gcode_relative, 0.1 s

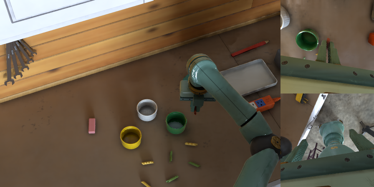R 412 2 253, 0 0 -100, 0 -100 0, 110. L 509 450 82, 1 1 -100, 36 -93 0, 7. Camera -319 270 1362, 52 24 -82, 40 -92 -1

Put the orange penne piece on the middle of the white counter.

T2 G91 G1 X3.7 Y-16.6 Z-10.1 A0.0 B0.0 C0.0 S6.7
